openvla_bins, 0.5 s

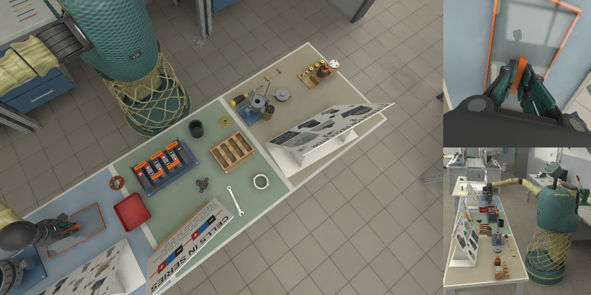R -622 337 861, -2 30 95, 48 84 -25, 13. Base. Camera 960, 1 -30 -95

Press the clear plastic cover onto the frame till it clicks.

134 112 88 127 127 126 0 128 128 128
